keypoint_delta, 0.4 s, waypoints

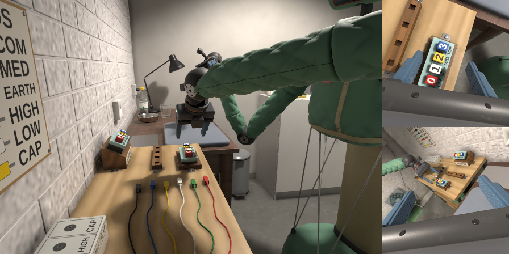R 44 20 1240, -43 23 -87, -79 38 49, 110. L -5 219 768, -14 81 56, 97 0 24, 76. Base. Camera 320, -1 25 97, 100 2 0

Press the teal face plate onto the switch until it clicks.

R501499500 L557454506475500529442500436 B500500499
